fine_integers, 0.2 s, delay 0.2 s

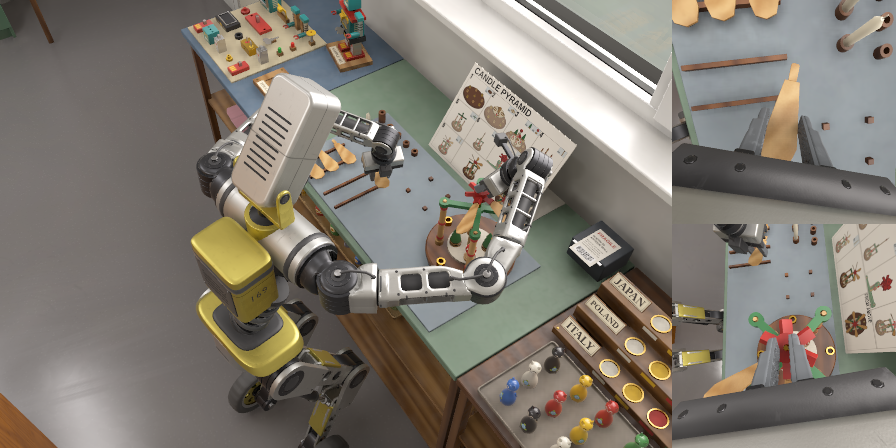R 535 -209 285, 2 58 -82, 100 -4 0, 13. L 502 118 94, 15 25 -96, 86 -50 1, 36. Base. Camera -423 -808 1508, 39 49 -78, 75 -66 -4
53541,-20888,28534,-19106,-18375,-6090,1348,50176,11837,9403,-25783,-14868,-3922,3588,0,0,0

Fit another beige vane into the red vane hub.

53585,-20884,28265,-19134,-18377,-6029,1348,49667,7977,12440,-28775,-11733,-2757,2585,1,-2,-1
